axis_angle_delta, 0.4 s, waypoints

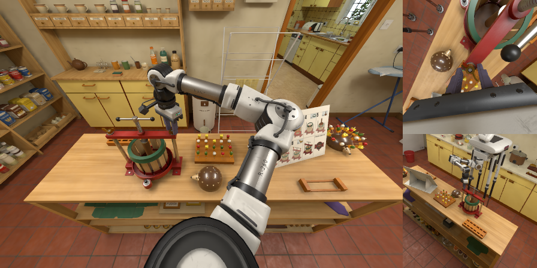R 680 126 281, 0 0 -100, 65 76 0, 34. Base. Head 0 44. Camera 252 0 667, 72 0 -69, 0 -100 0

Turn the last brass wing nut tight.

position: 0.0 0.0 -0.1; rotation: 0.00 0.00 -1.00 37.9
base: 0.0 0.0 0.0
